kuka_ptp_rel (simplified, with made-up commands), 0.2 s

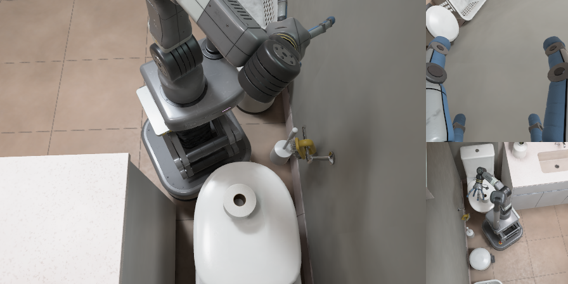R joints -10 -2 98 51 111 -53, 190 201 613, -54 64 -54, 49 77 42, 126, tips 0 -73 123, 72 0 123, 0 72 123, -72 0 123. Torso joints 49. Camera 494 -111 1096, -32 13 -94, 45 89 -3

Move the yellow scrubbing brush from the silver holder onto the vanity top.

PTP_REL {A1 -0.06, A2 0.02, A3 -0.03, A4 0.00, A5 -0.02, A6 0.09}
SET_thumb({thumb_x 0.0, thumb_y 1.0, thumb_z 0.0})
SET_index({index_x -1.0, index_y 0.0, index_z 0.0})
SET_middle({middle_x 0.0, middle_y -1.0, middle_z 0.0})
SET_ring({ring_x 1.0, ring_y 0.0, ring_z 0.0})
